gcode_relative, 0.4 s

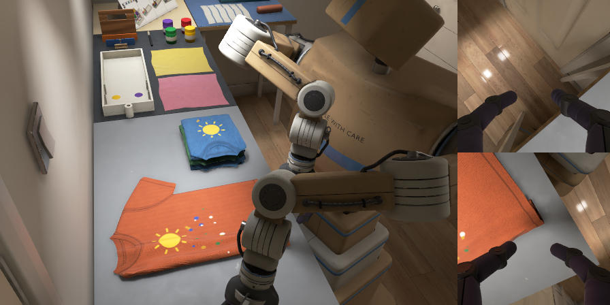R 284 30 871, 12 7 -99, -52 85 0, 40, tips 0 -29 146, 0 28 147. L 572 214 872, 34 22 -91, 53 -85 -1, 40, tips 0 29 146, 0 -28 147. Base. Camera 781 430 1584, -46 -61 -65, -81 58 4

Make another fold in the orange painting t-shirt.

T1 G91 G1 X0.0 Y0.0 Z0.0 A0.0 B0.0 C0.0 S40.2
T2 G91 G1 X0.0 Y0.0 Z0.0 A0.0 B0.0 C0.0 S40.5
M100 (base) 2.7 24.1 -13.0
